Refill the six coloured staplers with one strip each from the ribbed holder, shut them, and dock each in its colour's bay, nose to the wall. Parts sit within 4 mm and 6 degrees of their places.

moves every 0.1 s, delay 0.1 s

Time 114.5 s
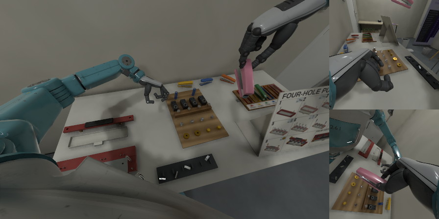C553 R553539322500600500400500505005t517531624i518558626m507545563e605517264 L490598335519570432404500474019t517477607i517430608m507456574e406562314

B503490505
B505484508
B507478512
B509471515
B510465518
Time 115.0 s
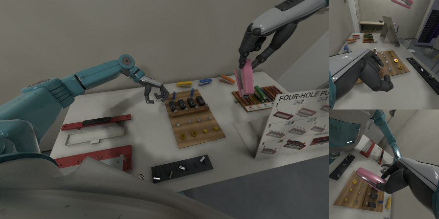C553 R553539322500600500400500505005t517531624i518558626m507545563e606517264 L490598335519570432404500474019t517477607i517430608m507456574e406562314

B512460521
B514455523
L500500500 B516450526
B517446528
B519443530
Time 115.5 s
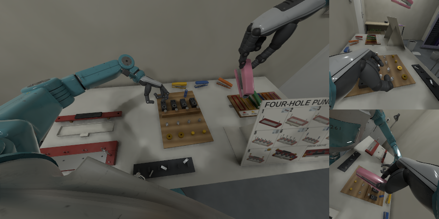C553 R553539322500600500400500505005t517531624i518558626m507545563e605517264 L490598335519571432404500474019t517477607i517430608m507456574e406562314

B520440532
B520438533
B521436534
B521434534
B522433535
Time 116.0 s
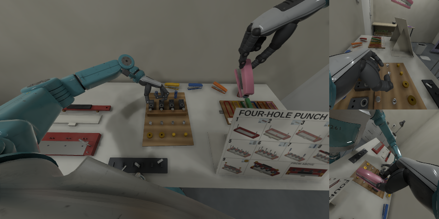C553 R553539322500600500400500505005t517531624i518558626m507545563e605517265 L490598335519571432404500473019t517477607i517430608m507456574e406562314

B522433535
B521434534
B521436534
B521438533
B519440531
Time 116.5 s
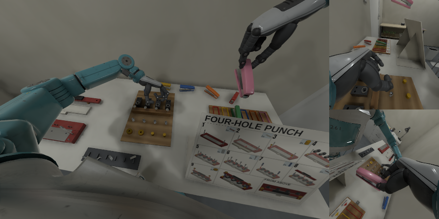C553 R553539322500600500400500505005t517531624i518558626m507545563e605517265 L490598335519571432404500473019t517477607i517430608m507456574e406562314

B518443530
B517447528
B516451526
B514456523
B512461520
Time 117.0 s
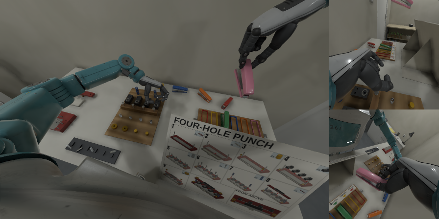C553 R553539322500600500400500505005t517531624i518558626m507545563e605517264 L489598335519571432404500474019t517477607i517430608m507456574e406562314

B510466518
B508472515
B507478511
B505485508
B503491505
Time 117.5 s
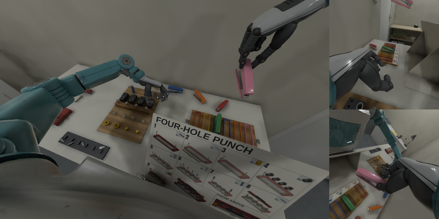C553 R553539322500600500400500505005t517531624i518558626m507545563e605517264 L489598335519571432404500474019t517477607i517430608m507456574e405562314

hold
hold
R507508499500501500500
R516518498500502500500
R525528497500504500500
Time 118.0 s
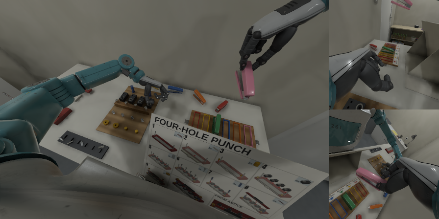C553 R557543321500600500400500507005t517531624i518558626m507545563e608519263 L490598335519570432404500474019t517477607i517430608m507456574e406562314

R530535496500505500500
R533538496500505500500
R533538496500505500500e517517480
R533539496500505500500e515516480
R533539496500505500500e513517481
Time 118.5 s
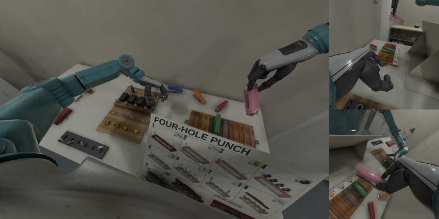C553 R574563319500600500401500516005t517531624i518558626m507545563e617530253 L490598335519571432404500474019t517477607i517430608m507456574e406562314

R534539496499506500500e511517483
R534538496499506500500e509516484
R533538496500505500500e507516486
R533538496500505499500e506514486
R533539496500505499500
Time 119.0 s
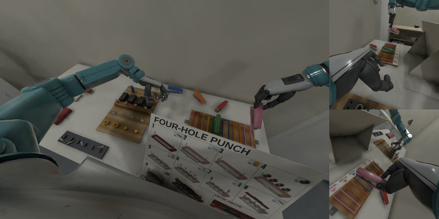C553 R592585317500600500404500526005t517531624i518558626m507545563e622539244 L490598335519571432404500474019t517477607i517430608m507456574e406562314

R532537496500505500500
R525529497500504500500
R517520498500503500500
R509511499
R504505499500501499500
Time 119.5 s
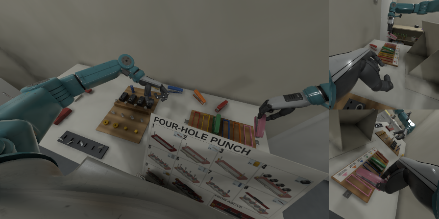C553 R604598316499600500405499532005t517531624i518558626m507545563e623544241 L490598335519571432404500474019t517477607i517430608m507456574e406562314

hold
R500500500
hold
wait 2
R499509499
R498520498
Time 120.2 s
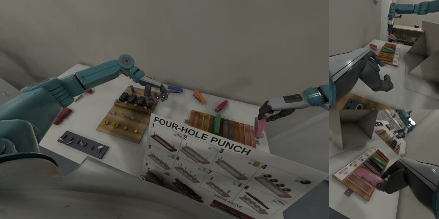C553 R604599316500600500406500533005t517531624i518558626m507545563e623545241 L490598335519570432404500474019t517477607i517430608m507456574e406562314

R498528497
R498531496501500501500
R498526497e498509500
R499518499500500500500e498504502
R500513501
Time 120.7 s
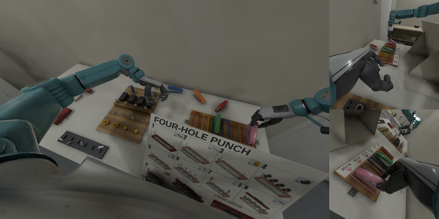C553 R603613314499600501405499533005t517531624i518558626m507545563e622550241 L490598335519571432404500474019t517477607i517430608m507456574e406562314

R500512501
R500511502
R501510502
R501506503t503519493i501483493
R501503503
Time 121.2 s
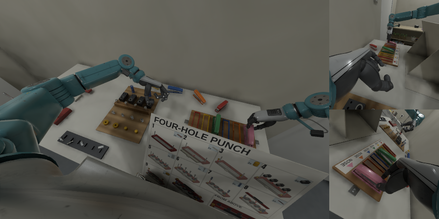C553 R603619315500600500405500533005t517531624i517558626m507545563e620553243 L490598335519571432404500474019t517477607i517430608m507456574e406562314

R501502503
R501501503
R501501502
hold
R500501501
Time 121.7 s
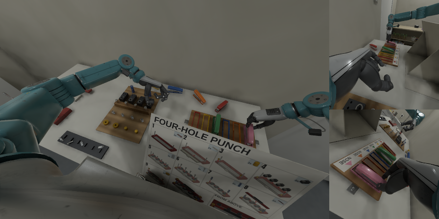C553 R604619316500600500405500533005t516531624i516558625m507545563e620553245 L490598335519571432404500474019t517477607i517430608m507456574e406562314

hold
hold
R501502502
R501502503
R501502503
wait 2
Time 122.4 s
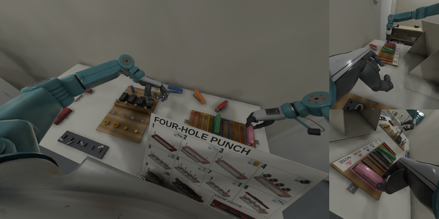C553 R604620317500600500405500532005t517531624i516558625m507545563e619553246 L490598335519571432404500474019t517477607i517430608m507456574e406562314

hold
R500500502t501509497i501492497
R500499502t499500500i500499500
R501498502t500499500i500501500
R501497501t500499500i500502500
R500490500t500499500i500502500
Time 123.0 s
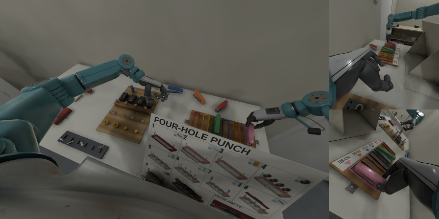C553 R604619317500600500405500533008t518529624i516559626m507545563e619553245 L490598335519570432404500474019t517477607i517430608m507456574e406562314

R500480500500501500500t500498500i500503500
R501469502500504500500t499492500i499510500m500500502
R504464504500507500500t498492500i499511500m500499507
R506470507500512500500t498496500m500500505e506484494
R507481509500516500500m500500503
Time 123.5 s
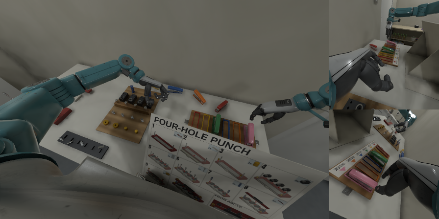C553 R605604319500600500410500543021t516521624i515571626m507544568e622546242 L490598335519570432404500474019t517477607i517430608m507456574e406562314

R508486511500517500500m500500502
R509487511500517500500
R509487511500518500500m500500502
R508488510500518500500m500500502
R508488510501518500500m500500502
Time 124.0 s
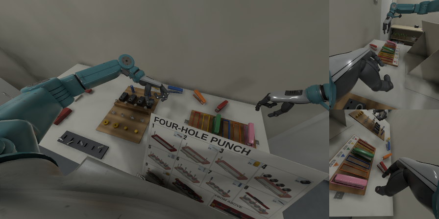C553 R610597325500600500428500570021t515522624i515572626m507544571e623543240 L490598335519571432404500474019t517477607i517430608m507456574e406562314

R508487511501518500500m500500502
R508487511500517500500m499500502
R508487511500517500500e501489500
R508488510500518500500m500500502
R509487510500518499500
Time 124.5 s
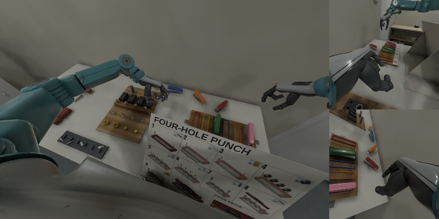C553 R614590330500600500455500590021t515522624i515572626m506544573e624538239 L490598335519570432404500474019t517477607i517430608m507456574e406562314

R508487511501517499500
R508487511501517500500
R508488510500518500500
R508487511500518500500
R508487511500518500500
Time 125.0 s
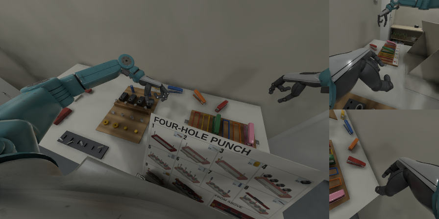C553 R619583336500600500487500599021t515522624i515572626m506544574e624534241 L489598335519571432404500474019t517477607i517430608m507456574e406562314

R509487510500518500500
R508487510501517500500e496487509
R508488510500517499500e495488508
R507489509500514499500
R505493506500510500500
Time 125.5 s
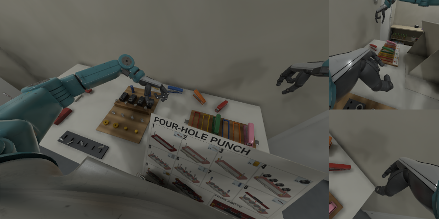C553 R623577342500600500518500598021t515522624i515572626m506544574e621529245 L490598335519570432404500474019t517477607i517430608m507456574e406562314

R503496503501506500500
hold
R500500500500500500500
hold
hold
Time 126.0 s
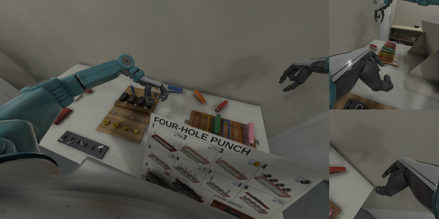C553 R624576342500600501523499597021t515522624i515572626m506544574e621528246 L490598335519570432404500474019t517477607i517430608m507456574e406562314

hold
B500503500
B500509500
B500517500
B500524500
B500531500
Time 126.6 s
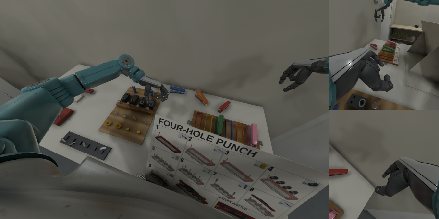C553 R624576342500600501523499597021t515522624i515572626m506544574e621528246 L489598335519571432404500474019t517477607i517430608m507456574e406562314

B500537500
B501543500
B501548500
B500552499
B500557499
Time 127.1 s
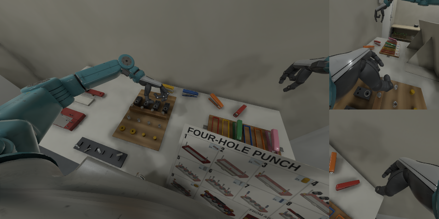C553 R624576342500600501523499597021t515522624i515572626m506544574e621528246 L489598335519570432404500474019t517477607i517430608m507456574e406562314

B500561500
B500564500
B500566500
B501568499
B501569499
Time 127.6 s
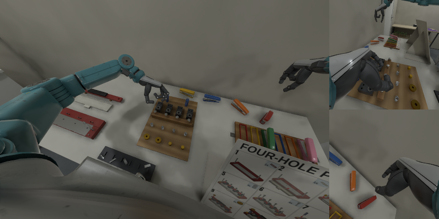C553 R624576342500600501523499597021t515522624i515572626m506544574e621528246 L490598335519571432404500474019t517477607i517430608m507456574e406562314

B500570500
B500569500
B500568499
B500567499
B501564500
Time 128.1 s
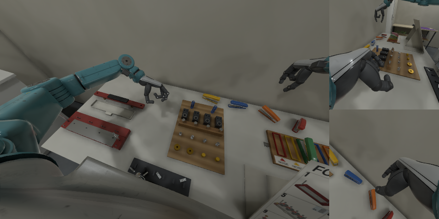C553 R624576342500600501523499597021t515522624i515572626m506544574e621528246 L489598335519571432404500474019t517477607i517430608m507456574e406562314

B501561500
B500558500
B500554499
B500549499
B500543500
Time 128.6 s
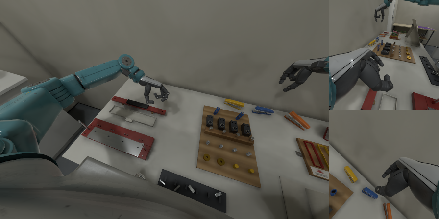C553 R624576342500600501523499597021t515522624i515572626m506544574e621528246 L490598335519570432404500474019t517477607i517430608m507456574e406562314

B500537500
B500531500
B500525500
B500519500
B500512500
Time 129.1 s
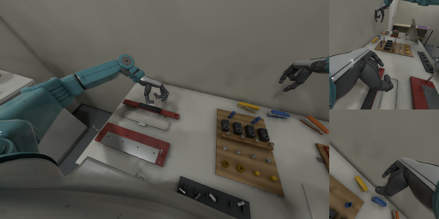C553 R624576342500600500523499597021t515522624i515572626m506544574e621528246 L490598335519570432404500474019t517477607i517430608m507456574e406562314

hold
hold
hold
hold
hold
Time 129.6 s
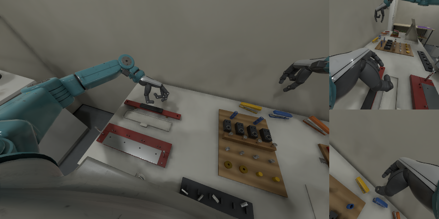C553 R624576342500600501523499597021t515522624i515572626m506544574e621528246 L490598335519570432404500474019t517477607i517430608m507456574e406562314

hold
hold
R502509502500503500500
R503519504500507500500
R505530506500511500500
R507537508500515500500
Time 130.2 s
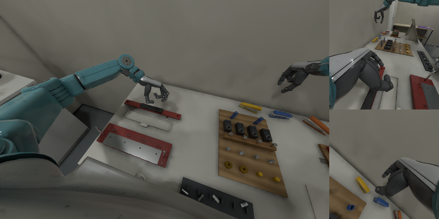C553 R625581343500600500530500595021t515522624i515572626m506544574e620531248 L490598335519571432404500474019t517477607i517430608m507456574e406562314

R507541509500516500500
R507540508500515500500
R506532506500512500500e491511514
R504521505500509500500
R502511503
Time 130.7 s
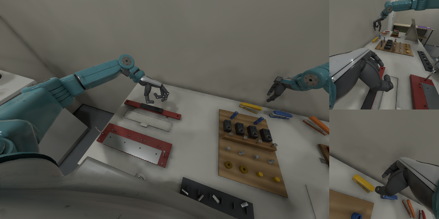C553 R628601347499600500553501585021t515522624i515572626m506544574e615538256 L490598335519571432404500474019t517477607i517430608m507456574e406562314

R500506501500502499500
hold
hold
hold
R502511499
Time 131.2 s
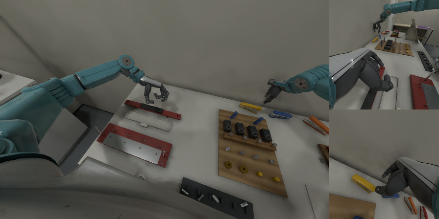C553 R629603348500600500556500583021t515522624i515572626m506544574e615539256 L490598335519570432404500474019t517477607i517430608m507456574e406562314

R502523499
R502532499501501501500
R502534499
R502530499
R500522500
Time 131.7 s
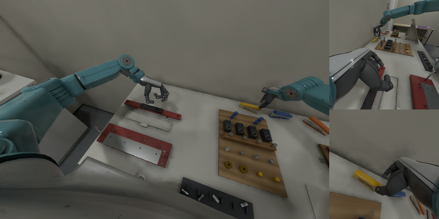C553 R630617348499600500557500582021t515522624i515572626m506544574e613547258 L490598335519571432404500474019t517477607i517430608m507456574e406562314

R500513500
R500505500
R500502500
hold
R500500500
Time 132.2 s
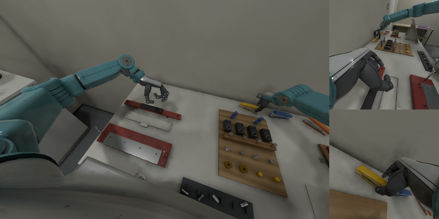C553 R630622348499600501557500582021t515522624i515572626m506544574e612549258 L490598335519571432404500474019t517477607i517430608m507456574e406562314

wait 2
Rt500505500i500494500
hold
Rt500505500i500494500
Rt499504500i500494500
Rt500504500i501494500
